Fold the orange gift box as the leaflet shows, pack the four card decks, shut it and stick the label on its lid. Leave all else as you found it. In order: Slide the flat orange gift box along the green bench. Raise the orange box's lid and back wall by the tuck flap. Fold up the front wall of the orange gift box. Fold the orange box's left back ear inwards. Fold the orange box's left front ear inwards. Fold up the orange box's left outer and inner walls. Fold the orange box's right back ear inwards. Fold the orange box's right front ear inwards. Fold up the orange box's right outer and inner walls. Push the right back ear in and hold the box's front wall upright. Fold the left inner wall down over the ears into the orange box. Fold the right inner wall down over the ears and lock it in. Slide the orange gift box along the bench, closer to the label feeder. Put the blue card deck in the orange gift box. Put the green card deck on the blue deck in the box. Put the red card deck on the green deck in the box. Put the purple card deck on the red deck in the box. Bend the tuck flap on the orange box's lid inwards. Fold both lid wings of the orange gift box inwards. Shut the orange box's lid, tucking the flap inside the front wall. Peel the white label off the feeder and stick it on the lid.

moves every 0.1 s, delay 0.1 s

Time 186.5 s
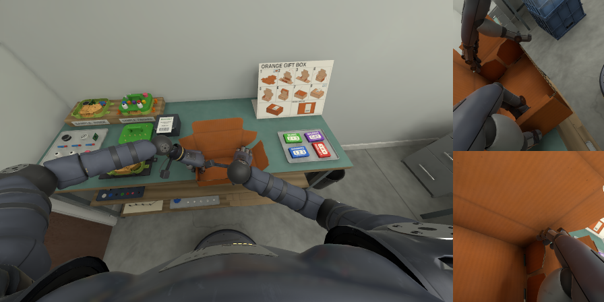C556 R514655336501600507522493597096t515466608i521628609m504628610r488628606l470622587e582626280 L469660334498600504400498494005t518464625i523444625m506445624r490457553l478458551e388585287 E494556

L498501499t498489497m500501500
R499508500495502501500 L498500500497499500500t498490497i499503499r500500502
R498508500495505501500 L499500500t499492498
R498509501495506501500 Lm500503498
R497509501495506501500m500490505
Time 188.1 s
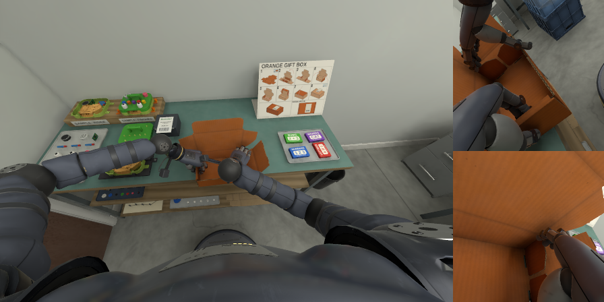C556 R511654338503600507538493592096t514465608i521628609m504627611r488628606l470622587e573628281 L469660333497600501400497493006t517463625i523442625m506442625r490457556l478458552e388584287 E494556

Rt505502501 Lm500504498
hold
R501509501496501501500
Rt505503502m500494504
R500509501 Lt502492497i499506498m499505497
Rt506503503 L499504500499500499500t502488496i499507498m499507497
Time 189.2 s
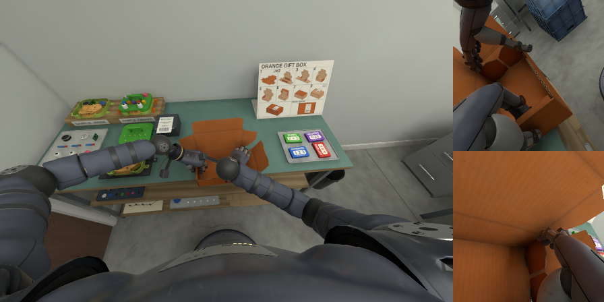C556 R510655338502600506539494592096t516466609i521628609m504628610r488628606l470622587e572628282 L469660334499600503400499493005t518464625i523444624m506445624r490457554l478458551e388585288 E494556

L497518500498500500500
L497519499
hold
Rt503502501
Rm499493504
hold
Rt503502501 L497519499
L497520499t499486496i500503499m500502499r500500502
L497522499t499487496
Rt502502501m498493504 L497523499i500502499m500501499
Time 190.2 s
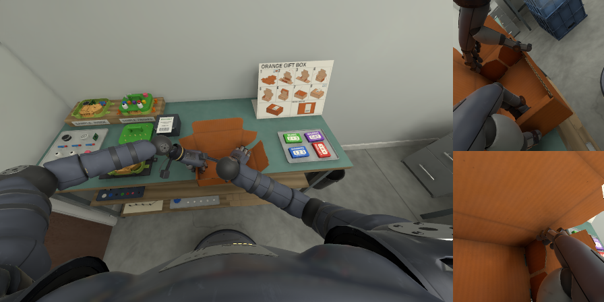C556 R510655339502600506539494592096t516466608i521628609m505629610r488628606l470622587e572628282 L469660335498600504400499493005t518465625i523445624m506445624r490457553l478458551e388586288 E494556

L496524499t499487496m500501500
Rm498492504 L496524499
L496524499t498487496
hold
hold
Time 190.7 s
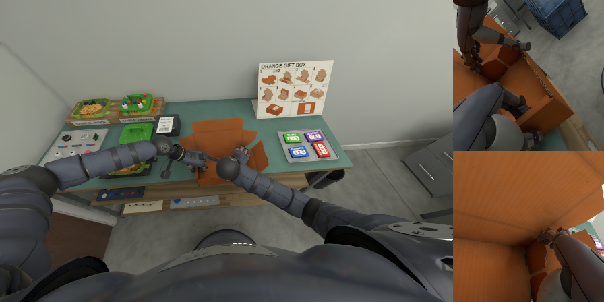C556 R510655339502600506539494592096t516466608i521628609m505629610r488628606l470622587e571628283 L469661335498600505400498493006t518466625i523445624m506445624r490457552l478458551e389586288 E494556

L496520498t499493498i500501500r500500502
Rm498491504 L496516498t500499500i500499500m500499500r500500501e502503500
Rt501502502 L496512498t500501500i500498500m500498500
Rt502502501m498492504 L497508499t500502500i500497500m500497500
L497505499t500502499i500497500m500497500r500500501
L498504499t500502499i500499500m500497500
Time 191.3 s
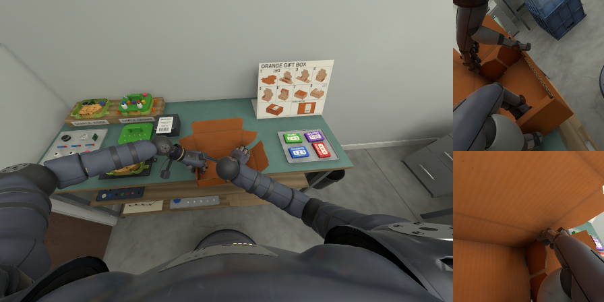C556 R510655338502600506539494592096t515465607i521628609m504628610r488628606l470622587e571628281 L469661334498600503400498493011t518469625i523442624m506443624r490457552l478458551e389585288 E494556

Rt502502502 L498503499t500502500r500500501
Rm499493505 L498502500
L499502500r500501501
L499502500
hold
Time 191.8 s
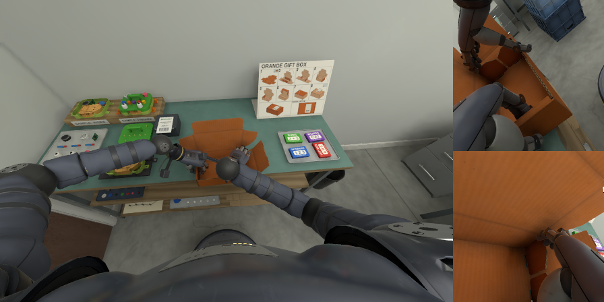C556 R510655338502600506539494592096t514465607i521628609m503628610r488628606l470622587e572628281 L469660333498600501400498493015t517471625i523442624m506441624r490457554l478458551e389584287 E494556

Rt503502501m500493505
hold
Rm500494505
hold
Rm500494504 L499505501
L499508501
Rm501494504 L498511501r499501500
Rt503501501 L497513500
Rt503501501 L496516500
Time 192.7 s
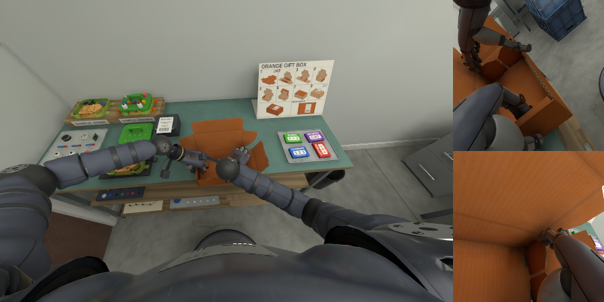C556 R510655338502600506540494592096t515465607i521628609m504628610r488628606l470622587e571628282 L470661334499600503400499493015t517471625i523442624m506441624r490458552l478458551e389585288 E494556

L496518500
Rm499494504 L494518500r500500502
L494519499
Lr500500504
Rt501500500 L493518499
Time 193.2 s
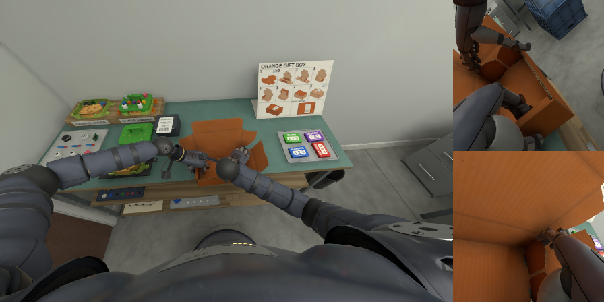C556 R510655338502600506540494592096t516465608i521628609m505628610r488628606l470622587e571628282 L470662335498600505400499493015t518471625i523442624m506441624r490458549l478458550e389586288 E494556

Rm498494504 Lr500500505
Lt500498499r500500506
Rm498494503 L493517499t497496499i500500501m500501501r500501517l501503509
L493512498i500501501m500502501r500501518
Rt501501500m498494503 L493508498t498497499i500502501m500503501r500501516
Rt501501500m498494504 L495505499496500496500i500504501m500504501
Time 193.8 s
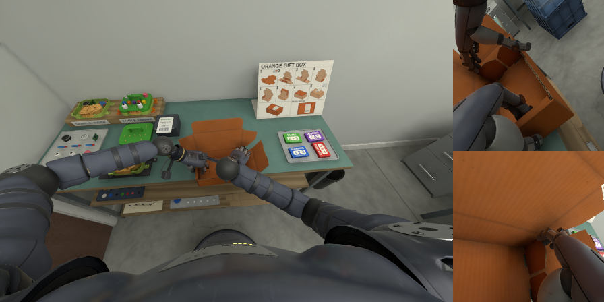C556 R510655338502600506540494592096t515465607i521628609m504628610r488628606l470622587e571628282 L469661334498600505400498493012t515469625i523442625m506442625r491459556l478461558e388585288 E494556

L496503500496500493500i500505500m500504500
Rt501501501 L497503500497500489500i500503500m500505500
Rt501500500 L496503500499500485500t500498500i500504499m500502499r499500504
Rm499494504 L495503500500500484500t500495499i499504498m500502498r499499501l500499498
L495503501500500484500i499504498m500502498r500500497l501500497
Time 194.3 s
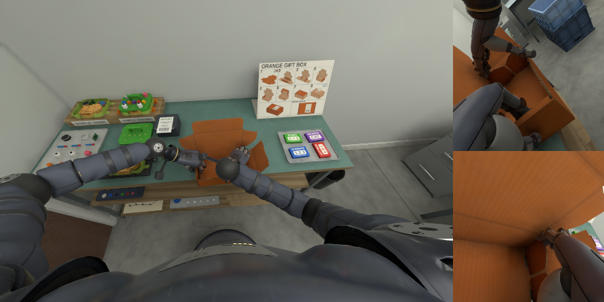C556 R510655338502600506540494592096t514465606i521628609m503628610r488628606l470622587e572628281 L469659333514599504401514494008t515468624i524444626m506445626r490460564l479461559e385588281 E494556

L495503501501500485500t500494499i499505498m500504498r500500497l501500497
L496503501501500486500r500500497l501500498
Rt502501501 L498504501500500490500t501496499r500499497l500499498
Rm500495505 L499506501500500495500e502505497
L500508501l500499498
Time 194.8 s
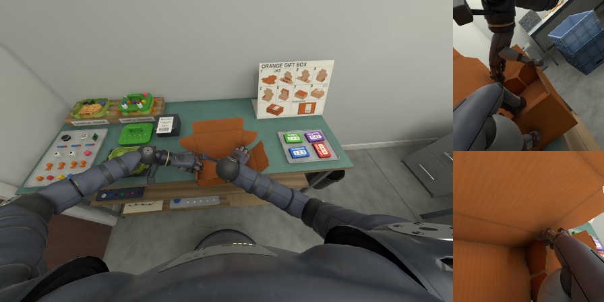C556 R510655338502600506540494592096t514464606i521628609m503628610r488628606l470622587e572628281 L469659333538592506408539494007t515466624i524444626m506445626r490458560l479460555e385596273 E494556

L500510501
Rm500495504 L500512501
L500514501
Rt502501500
Rm500494503 L500514501
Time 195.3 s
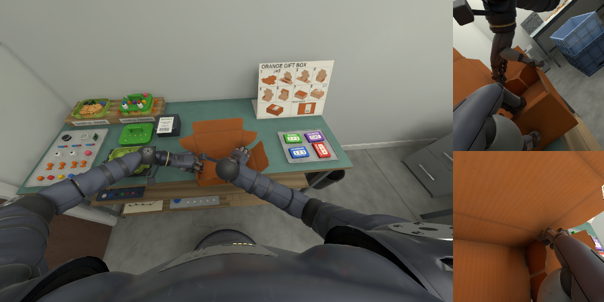C556 R510655338502600506540493591096t515464606i521628609m504629611r488628606l470622587e572628282 L469659334539592507408540495006t515466624i524444626m506445625r490458559l479460554e386597274 E494556

hold
Rt501500500
hold
L501516501
Rt501500500 L502518501
L503519501
hold
Rt501499499m499493504 L503519501
hold
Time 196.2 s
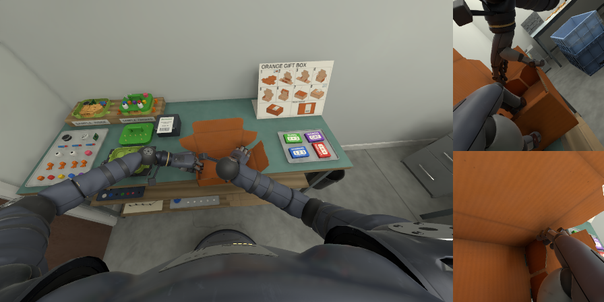C556 R511655339502600506540494591096t515464606i521628609m504629610r488628606l470622587e572628282 L470659334539591509408540495007t516467624i524445626m506446625r490457559l479460554e386597274 E494556

Rm499492504
hold
L502519501
Rm500492505 L501515501496500501500
L499511501496500503500
L500508501496500509500
Rm499492505 L501506501495500514500
Rt501500500 L501506501495501516500
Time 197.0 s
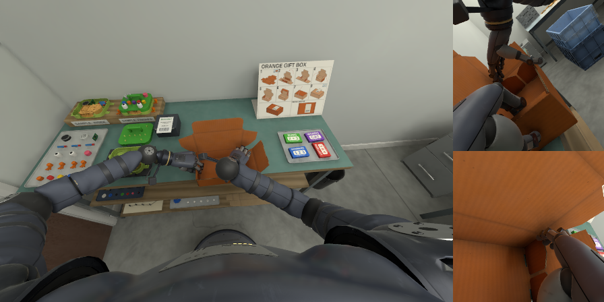C556 R510655338502600506540493591096t515464605i521628609m504628610r488628606l470622587e572628282 L469659334528596507404528494006t516466624i524444626m506445625r490458558l479460553e385592276 E494556

Rt500501500 L502507501495501518500
L502509501496500518500e508482525
L501510501497500516500e509485523
Rt501500500m499493505 L499510501497500510500
hold
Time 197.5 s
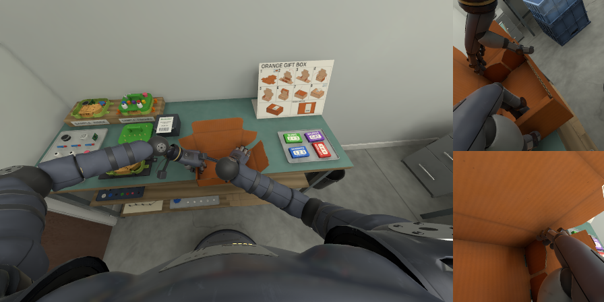C556 R510654338502600506540493591096t514464606i521628609m504628610r488628606l470622587e571628282 L469659334501600503400502493006t516466624i524445626m506446625r490458557l479460553e387583287 E494556

hold
L497509500498500502500t500493498i499506498m500504499
Lt501483494i498511496m499508496
L498509500498500502500t502473489i496516493m499513493r500500501
Lt503470487i495517493m499515492r500499500l500499499
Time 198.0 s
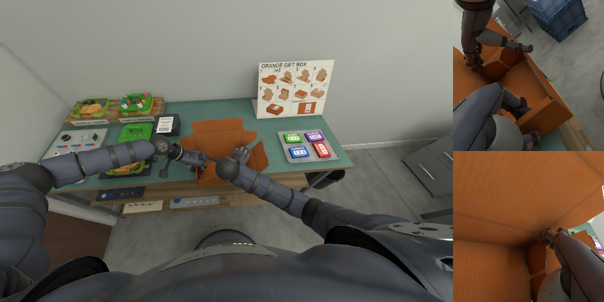C556 R510654338502600506540493591096t515464605i521628609m504628610r488628606l470622587e571628282 L469659334499600502400499493004t516465624i524446626m507446624r490458557l479460553e388583288 E494556

L497509500m498514493l500499498
Rt501501501 Lr500500499
Li501517492
Rm500493504 Lt506470486
hold
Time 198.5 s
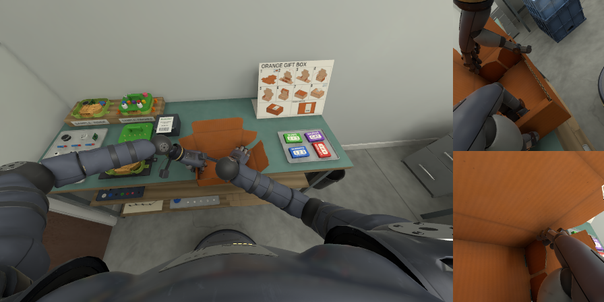C556 R510654338502600506540493591096t515464606i521628609m504628610r488628606l470622587e571628282 L469660333499600502400499493003t515465624i525447625m501448624r490457556l478459552e388583288 E494556

Rt500501501
Rm500494504
Rt500502501
L496509500
L496510500
Rm499494504 L495512500t502470486r499499500
L495514500t503470486i494515493
Rm499494504 L495516500
Rm499494504 L495517500
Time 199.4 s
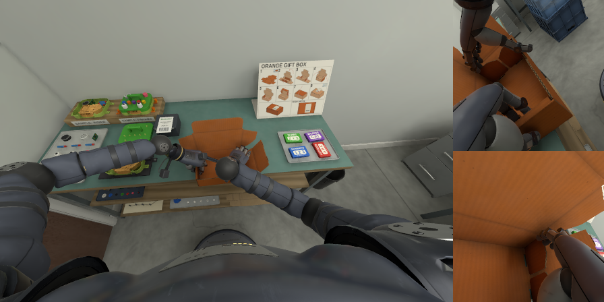C556 R510654338502600506540494591096t514465606i521628609m504628610r488628606l470622587e571628282 L469660334499600502400499493003t515465623i525447625m501448624r490456555l478459551e388583289 E494556

L495519500
hold
L495519500
hold
Rt501500500
R501507503 Lt503472488i496514494m504511494
R501498503498498501500m499493504 L496516500498500502500t502476490i496513495m504510495
R501487502500496501500 L497514500t502478492i497512496m502509496
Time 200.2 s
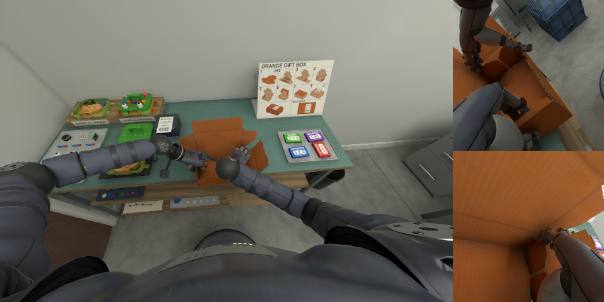C556 R510654338502600506539494592096t515465606i521628609m504628611r488628606l470622587e571628282 L469660334499600503400499493003t516465623i524447625m506447624r489456555l478458551e388584289 E494556

R501479498503492502500t500500501m499497501e515494503 L498511499498500502500t501480493i498511496m499509496
R501476494506487503500t500501502m500504498 L499508499498500503500t501481493m499508496
R503477493507485502500m501505497 L500506499498500503500t501482494i497510496
R506479493507485501500m501505497 L500504498t500482494m499507497l500500499
R511482495504484500500 L500504498499501501500t500483494i498509496
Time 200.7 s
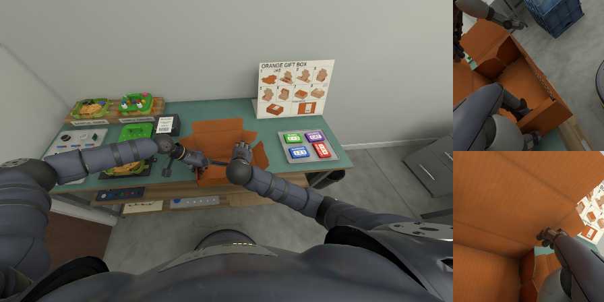C556 R512641334496599517517484597096t515466608i521628609m504627611r488628606l470622587e584624281 L470660333494600501400494493004t517466624i523447626m507447624r489456556l478458551e389582289 E494556

R515484498501483499500
R518486500498483498500
R520488502496483497500e536476506
R521489502496484496500e536473506 Lt500483495i497508497m499506497
R521489502496484496500
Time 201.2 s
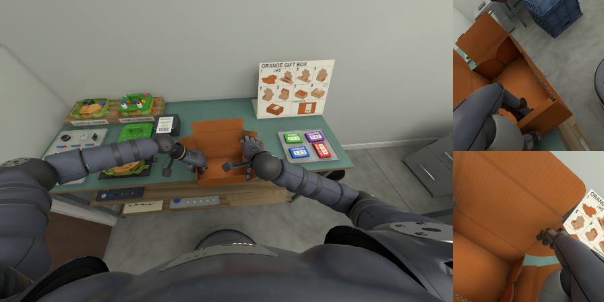C556 R522634334496599512484487598096t515466608i521628609m504628610r488628606l470623587e603612283 L470660333494600500400494493004t516466624i524446626m507447624r489456556l478459551e390582289 E494556

R521489502496484497500
R521489503496484497500
R521490503496484497500
R520489502496484497500
R520489502496484497500
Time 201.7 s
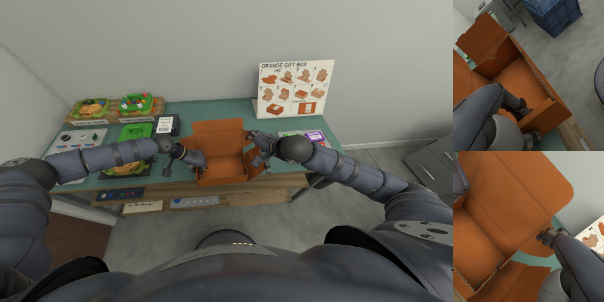C556 R534627335500600504454496589096t515466608i521628609m504628610r488628606l470623587e619596283 L470660333494600500400494493004t516466624i523446626m507447624r489456556l478459551e390582289 E494556

R521489502496483496500
R521489502496483496500
R519490502496485497500
R511494502498491499500
hold
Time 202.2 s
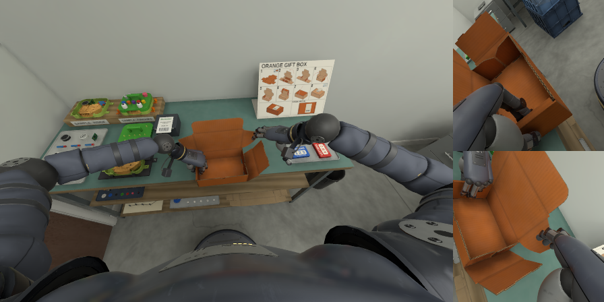C556 R544622336506600499431504573096t515466608i521628609m504628610r488628606l470623587e628582280 L470660333494600500400494493004t516466624i523446626m507447624r489456556l478459551e390582289 E494556

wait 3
R500500500
R500500499
R500500499
hold
hold
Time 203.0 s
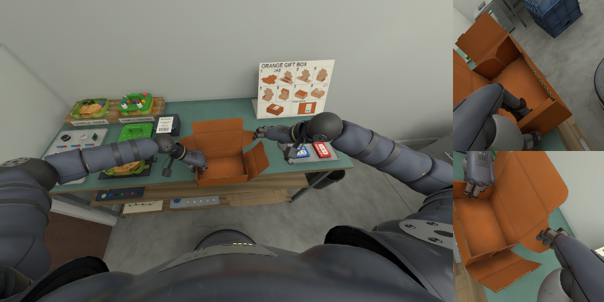C556 R544622335505600499431504573096t515466608i521628609m504628610r488628606l470623587e628582280 L470660333494600500400494493004t516466624i523446626m507447624r489456556l478459551e390582289 E494556

Ri500499501
Rt500504505i501494506m500497503r499491505l500499501
Rt501511509i502487510m501490508r499456509l502479515
Rt499517512i502479513m502485511r501422486l505442516
Rt500517510i502487508m502483511r503428463l508423486
Rt501512506i501491505m501487508r502460457l507442458
Rt500506502l504476462
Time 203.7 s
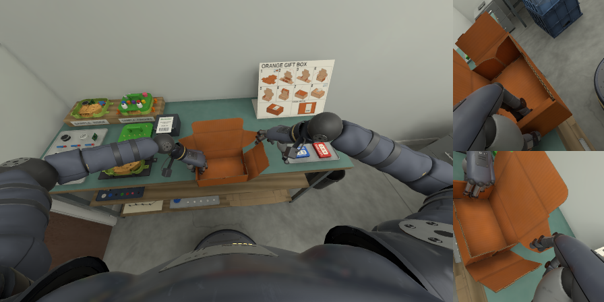C556 R544622335505600499431504573096t515484622i524609623m506611623r489545586l477549591e628582280 L470660333494600500400494493004t516466624i523446626m507447624r489456556l478459551e390582289 E494556

Rm500497501r501498490
Rl500500494 Lt501483494i499507497
R505501503500496500500t500508502i500488502m500491500r500500495l500501496
R515504507501488500500t500512502i500484502m500488500
R523506509502483501500t500512501i500487500m500488500l500500499
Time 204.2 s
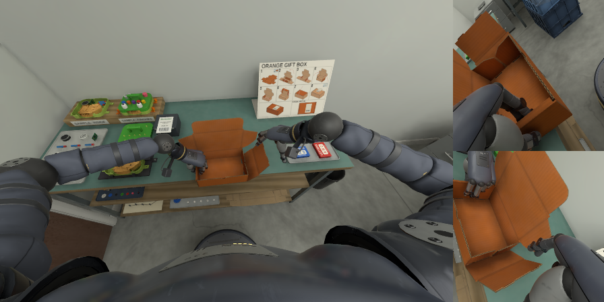C556 R546622336506600500428504569094t515492624i524599626m506601625r490540567l479539560e630579278 L470660333494600500400494493004t516466624i524446626m507447624r489456556l478459551e390582289 E494556

R525507509502482501500t500509500i500491499m500488500
R523510508502482502500t500505500i500497500m500495500
R521512508503482503500t500505500i500496500m500495500
R519514507503483505500t500498500i500498500m500499500
R516516505503483508500t500501500i500495500m500495500r500500499l501500499
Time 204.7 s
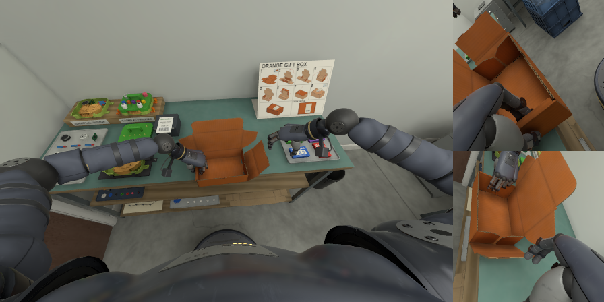C556 R558627341500600506409498541067t515505625i524586625m506588625r490540566l478539560e634573272 L470660333494600501400494493004t516466624i524446625m507447624r489456556l478459551e390582289 E494556

R514517504504484510500i500499500m500498500r500500501l501500500
R511518504504486511500r500500501
R508519503503486512500t500503500
R506520502503486513500i500501500
R506520502503487513500
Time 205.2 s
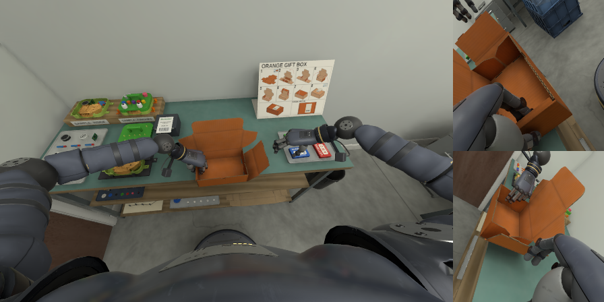C556 R564637343478597509404477513064t515506625i524585625m506586625r490540566l479539560e632580271 L470660333494600501400494493004t516466624i524446625m507447624r489456556l478459551e390582289 E494556

R506520502503487513500t500503500i500498500m500497500r500500499l500500499
R501520502503488511500t500501500i500501500m501500500l500500499
R494521501502491508500t500503500i500498500m500498500
R486514499501495504500t500500499i500501500m500501500l500500501
R479501498l500500501
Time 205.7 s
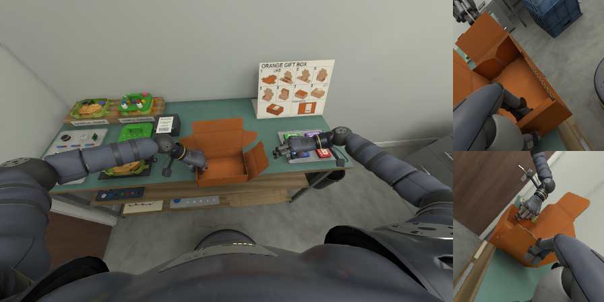C556 R563648344456590506410457493060t515509625i524584625m506584625r490540566l479539559e625593274 L470660333494600500400494493004t516466624i524446625m507447624r489456556l478459551e390582289 E494556

R474488497t500499500e502495502 L500504499500500500500
R471481497501500497500
R470481496501500495500
R468483496500500496500
R465487496500500496500
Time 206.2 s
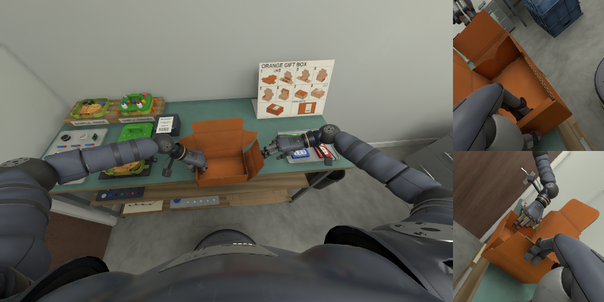C556 R548641342461592507408461491062t515508625i524585625m506585625r490540566l479539560e625591277 L470660333493600501400494493004t517466624i524446625m507447624r489456556l478459551e390582289 E494556

R463492496500500495500
R464495496501500496500
R467499496501500496500m500501500
R472504497500500495500 Lt500483494i499506498m499507497
R478510498500500493500
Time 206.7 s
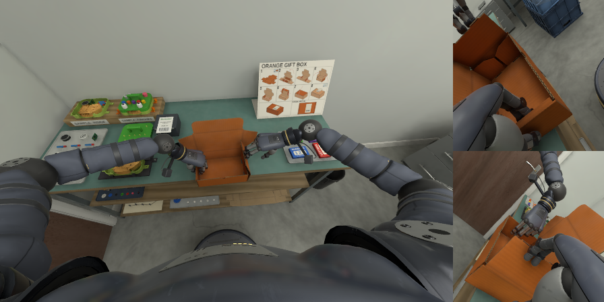C556 R529638339469595507405470491061t515508625i524584625m506585625r490540566l479539560e619594285 L470660333493600501400493493004t517466624i524446625m507447624r489456556l478459551e390582289 E494556

R485513499501500492500i500503500
R491515499501500493500
R493517499501500495500i500502500e494503506
R491519499500500498500
R490518499500500501500
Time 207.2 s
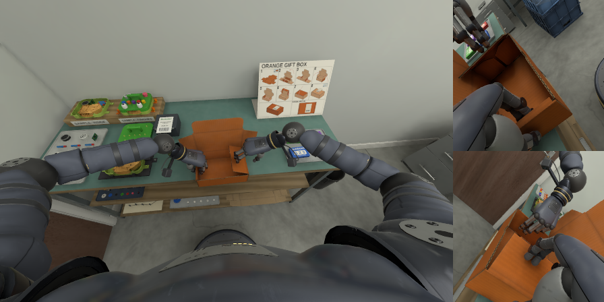C556 R523645339480598509402481491063t515508625i523587625m506586625r490540566l479539560e615597289 L470660333493600501400494493004t517465624i524445626m507447624r489456556l478459551e390582289 E494556

R491517499500500501500
R495515500
R499513501i501500500
R498510501500500499500i500499500
R494508502500500497500
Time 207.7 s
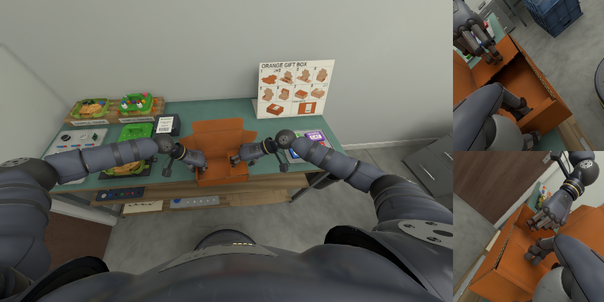C556 R520653338479597508403480491063t515508625i524586625m506586625r490540566l479539560e611601289 L470660333493600501400494493004t517465624i524445626m507447624r489456556l478459551e390582289 E494556

R492506502501500495500
R493505501501500494500
R497503500500500495500
R499502500500500497500
hold
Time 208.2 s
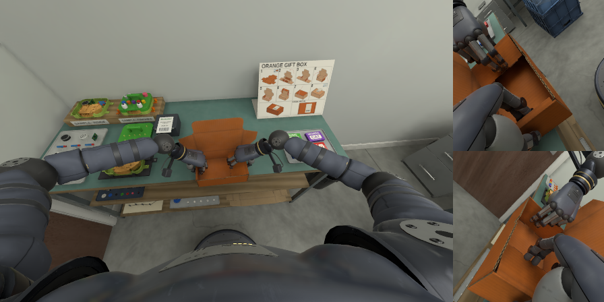C556 R517656339487599509401488491063t515508625i524585625m506586625r490540566l479539560e609602292 L470660333494600501400494493004t517465624i524445626m507447624r489456556l478459551e390582289 E494556

Rm501499500
hold
R501501500t500504500
R502502500500500499500m499500500
R502503500500499498500
R503503501500499498500t501505499i500495500m500495499l500500499
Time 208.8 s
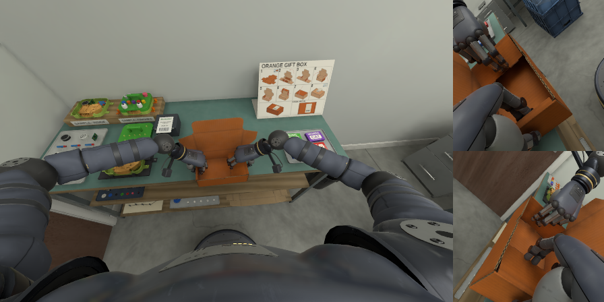C556 R518656338488599509401489490061t515511625i523586625m506587625r490540566l479539560e609602292 L470660333493600501400494493004t517465624i524445626m507447624r489456556l478459551e390582289 E494556

R503502501500499498500r500501498l500500498
R503502500500499498500t500505500i500494500m500495500
R503502500500499498500t500505500i500494500m500495500l501501498
R503501501499499498500t500505500i500494500m500495500r500500499
R503501501499499497500t501504500i500494500m500495500
